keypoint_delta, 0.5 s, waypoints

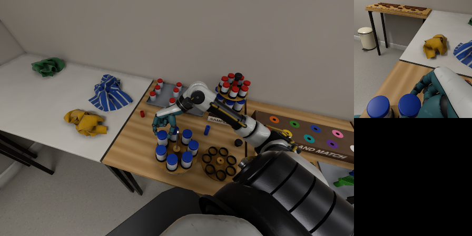R -45 502 322, -15 84 -52, -96 0 28, 23, tips 16 20 124, 15 71 125, 7 45 63, -10 42 56, -22 41 51. Base. Head -37 48. Camera 630, 2 78 63, 100 -3 0

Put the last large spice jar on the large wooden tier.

R501516502485499504515500495t501508499i501492499m500500500r500500500l501499501 B500500500
